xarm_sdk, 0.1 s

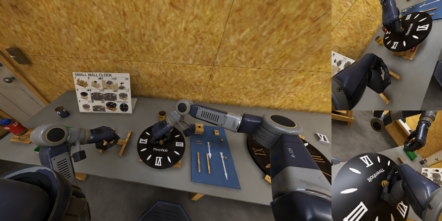R 405 82 109, -1 2 -100, -42 91 2, 10, tips 17 30 107, 18 64 108, 6 45 70, -10 42 62, -22 41 56. L 331 303 144, 0 0 -100, -82 57 0, 0, tips 17 -40 106, 20 -51 108, 6 -44 68, -10 -41 60, -22 -40 55. Base. Camera 114 13 635, 70 10 -70, 15 -99 0
right.set_servo_cartesian([405.1, 81.7, 108.7, 178.8, 0.0, -154.9])
right.set_gripper_position(87)
right.move_thumb(17.1, 29.7, 106.6)
right.move_index(18.3, 64.3, 108.3)
right.move_middle(6.4, 44.9, 69.6)
right.move_ring(-9.8, 42.0, 61.6)
right.move_little(-21.8, 40.6, 56.4)
left.set_servo_cartesian([330.8, 302.8, 143.8, -179.8, -0.1, -124.6])
left.set_gripper_position(0)
left.move_thumb(17.3, -40.0, 106.2)
left.move_index(19.7, -50.9, 108.3)
left.move_middle(6.4, -43.9, 67.9)
left.move_ring(-10.1, -41.5, 60.1)
left.move_little(-21.8, -40.1, 54.6)
base.move(0.0, 0.0, 0.0)

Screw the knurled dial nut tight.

right.set_servo_cartesian([405.2, 82.3, 108.8, 178.8, 0.0, -155.0])
right.set_gripper_position(59)
right.move_thumb(5.2, 32.3, 106.6)
right.move_index(28.6, 61.2, 108.3)
right.move_middle(6.4, 44.9, 69.3)
right.move_little(-21.6, 40.6, 56.5)
left.set_servo_cartesian([331.0, 303.0, 143.7, -179.8, -0.1, -124.6])
left.set_gripper_position(5)
left.move_thumb(18.2, -41.9, 105.4)
left.move_index(20.0, -48.1, 106.8)
left.move_middle(6.4, -43.9, 68.0)
left.move_ring(-10.4, -41.5, 59.5)
left.move_little(-21.4, -40.1, 54.6)
base.move(0.0, 0.1, 0.0)
